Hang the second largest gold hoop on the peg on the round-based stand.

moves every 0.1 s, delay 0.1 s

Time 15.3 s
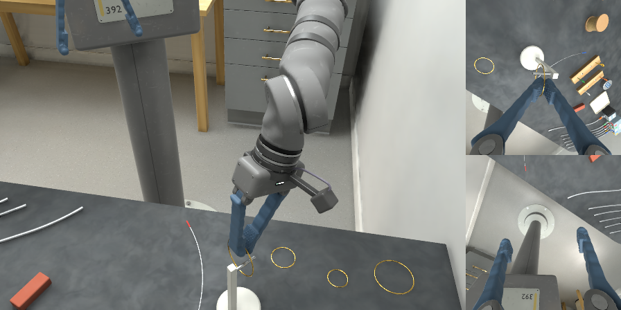C542 R437588430500600500414500449124e361541402 L500638350473594480424466445000e536566444

L496520502
L497517500
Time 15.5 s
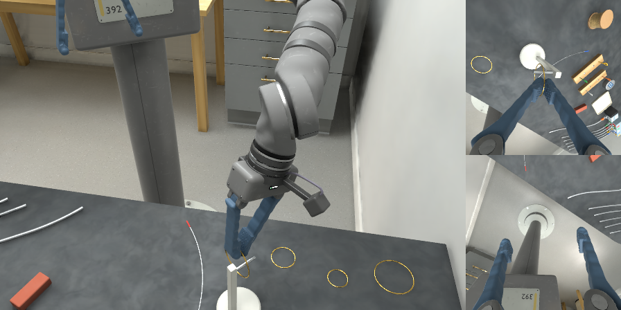C542 R438588430500600500414500449124e361541402 L499642351473594480423466445000e537568444

L498511499
hold
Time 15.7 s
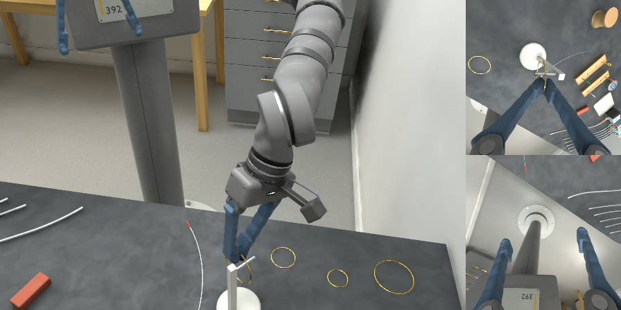C542 R437588430500600500414500449124e361541402 L498645351472594480424466445000e536570444

hold
hold
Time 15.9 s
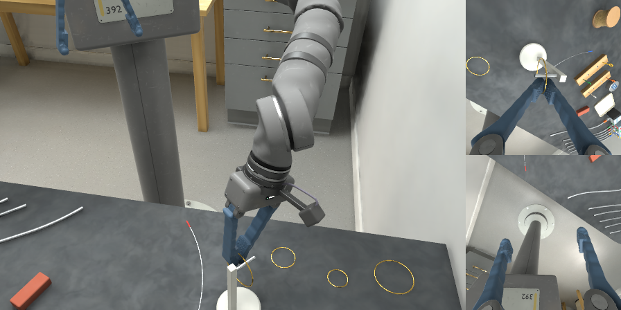C542 R437588430500600500414500449124e361541402 L498646351472594480424466445000e536570444

L500500500500500500516
hold
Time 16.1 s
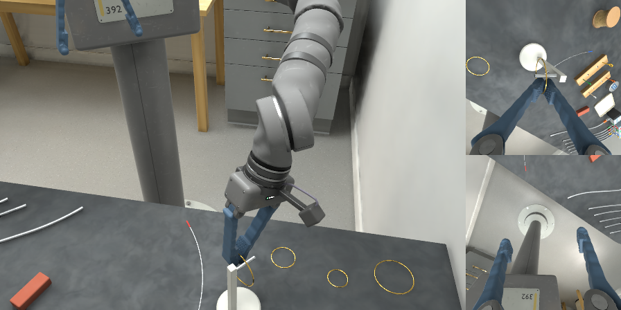C542 R437588430500600500414500449124e361541402 L498646351472594480424466445000e536571444

hold
hold
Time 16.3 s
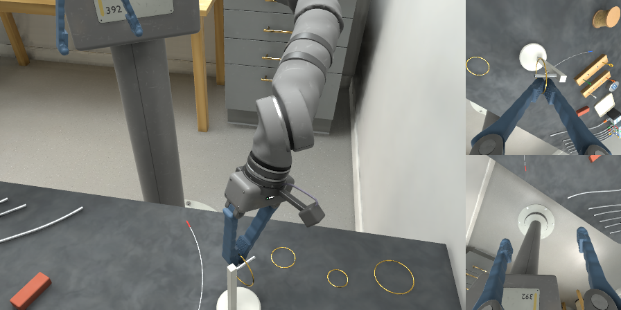C542 R437588430500600500414500449124e361541402 L498646351472594480424466445002e536571444

hold
hold
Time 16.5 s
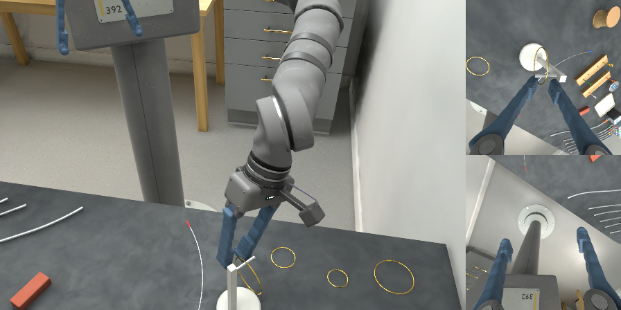C542 R437588430500600500414500449124e361541402 L498646351472594480424466445022e536571444

L499500501
L495498506
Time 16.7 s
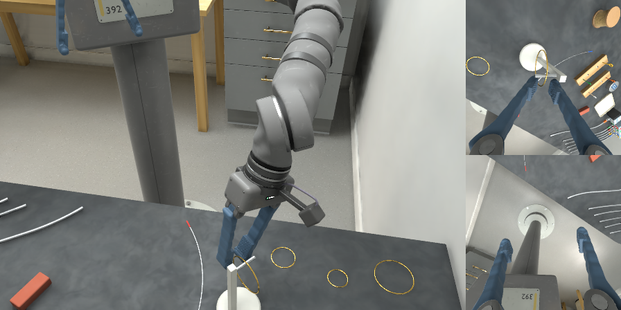C542 R437588430500600500414500449124e361541402 L498646351472594480424466445022e536571444

L491494513e510488506
L488485522
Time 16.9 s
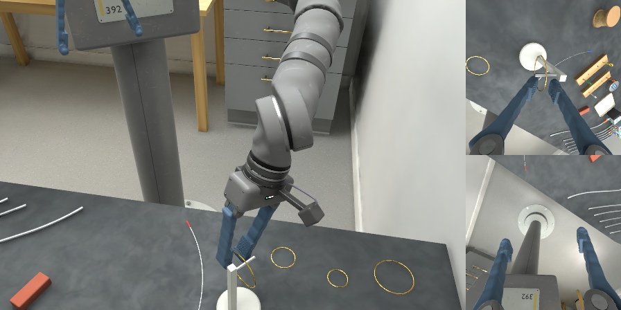C542 R437588430500600500414500449124e361541402 L497646351472594480424466445022e537570444

L489477529
L497469535
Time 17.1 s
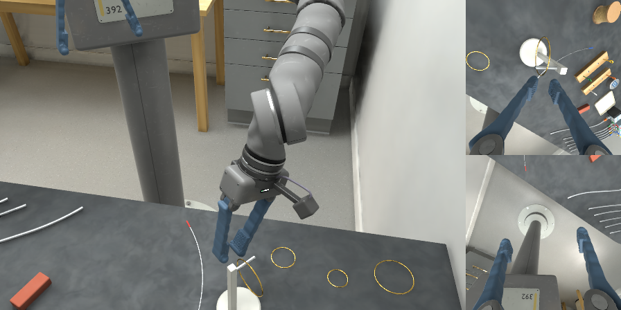C542 R438588430500600500414500449124e361541402 L495644354473594479424466445022e539567446

L507465537
L516467535
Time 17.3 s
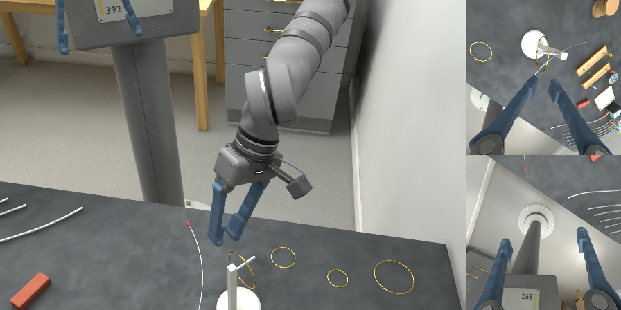C542 R437588430500600500414500449124e361541402 L494640360473594479424466445022e544563449

L519473530
L515484519
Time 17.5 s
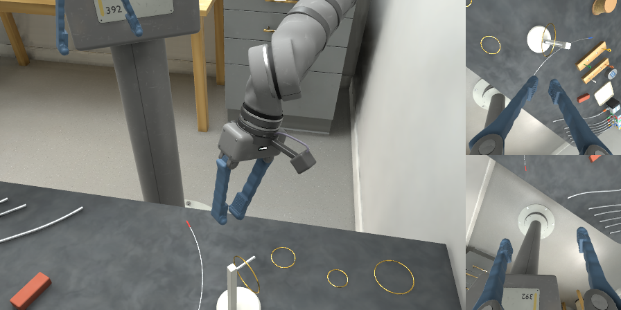C542 R437588430500600500414500449124e361541402 L496633366473594479424466445022e550558454

hold
hold
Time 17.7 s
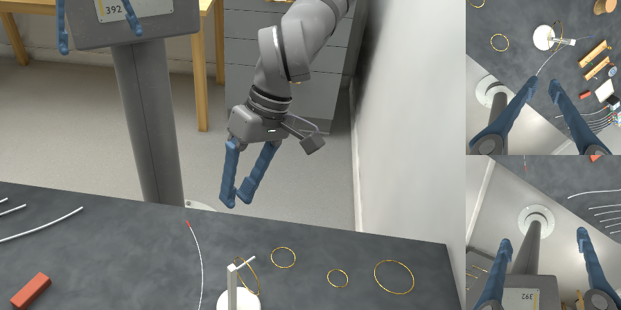C542 R438588430500600500414500449124e361541402 L500630370473594479424465445022e554555458

hold
hold
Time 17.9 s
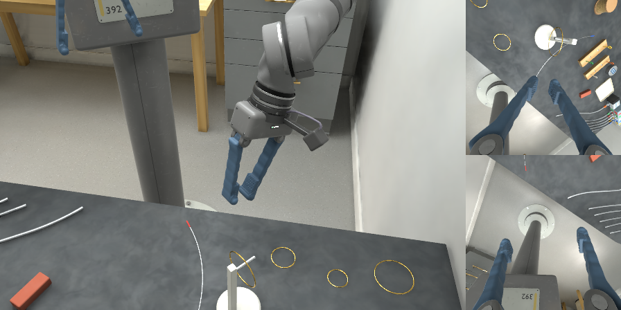C542 R437588430500600500414500449124e361541402 L500629371472594479424465445022e554555459

hold
hold
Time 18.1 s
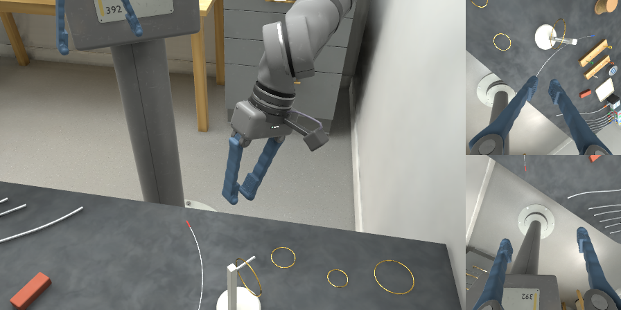C542 R437588430500600500414500449124e361541402 L500629371472594479424466445022e554555458

hold
hold
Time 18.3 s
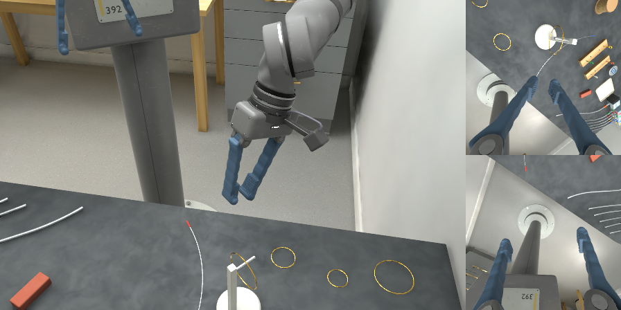C542 R437588430500600500414500449124e361541402 L500629371472594480424466445022e554555458

hold
hold
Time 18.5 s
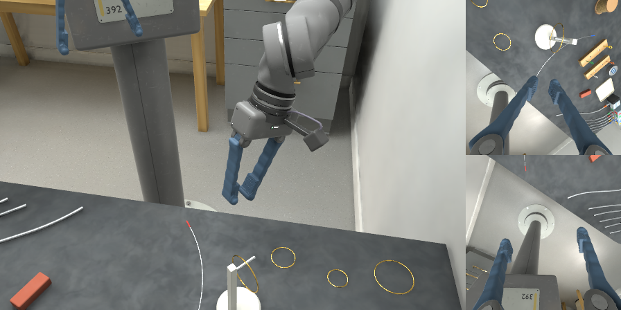C542 R437588430500600500414500449124e361541402 L500629371472594480424466445022e554555458

hold
hold
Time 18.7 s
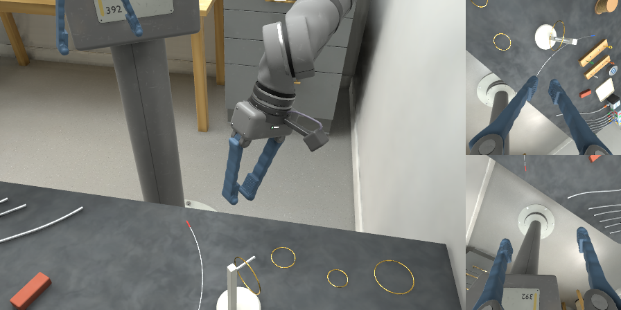C542 R437588430500600500414500449124e361541402 L500629371472594480424466445022e554555458

hold
hold
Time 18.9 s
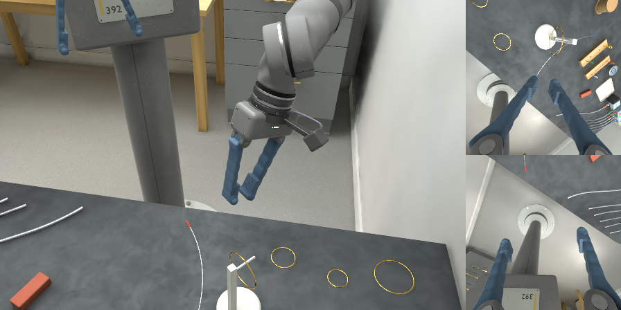C542 R437588430500600500414500449124e361541402 L500629371472594480424466445022e554555458

hold
hold
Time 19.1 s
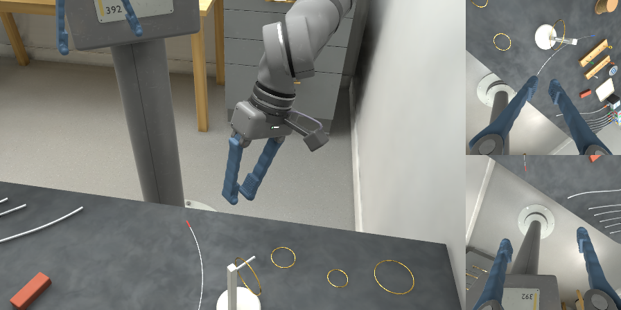C542 R437588430500600500414500449124e361541402 L500629371472594480424466445022e554555458

hold
hold
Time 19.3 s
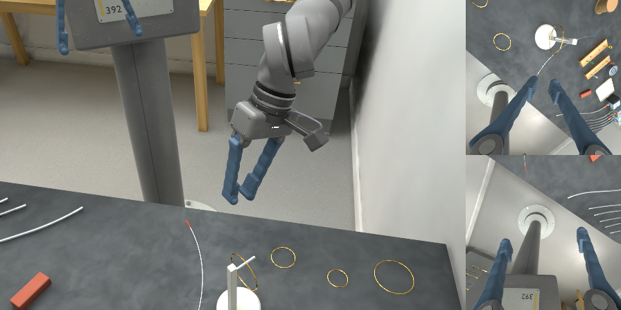C542 R437588430500600500414500449124e361541402 L500629371472594480424466445022e554555458

hold
hold
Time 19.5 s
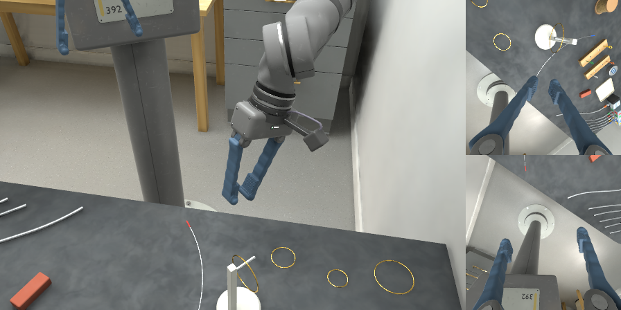C542 R437588430500600500414500449124e361541402 L500629371472594480424466445022e554555458

hold
hold
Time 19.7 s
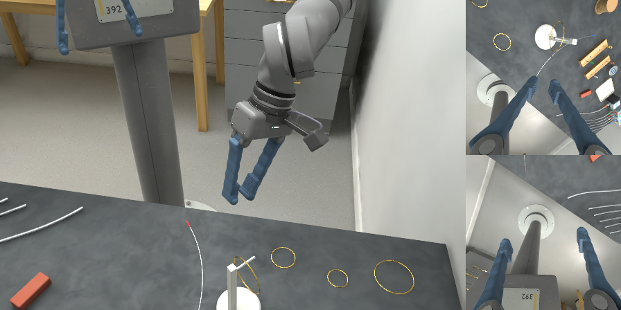C542 R437588430500600500414500449124e361541402 L500629371472594480424466445022e554555458

hold
hold
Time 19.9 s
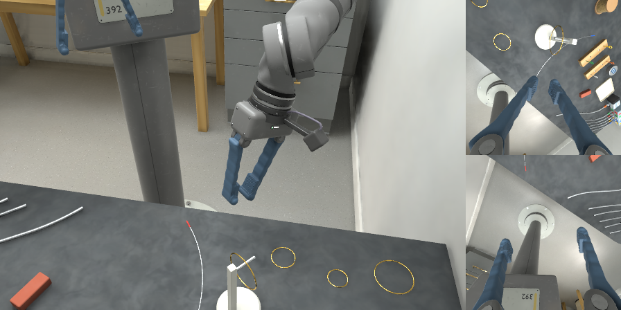C542 R437588430500600500414500449124e361541402 L500629371472594480424466445022e554555458

hold
hold
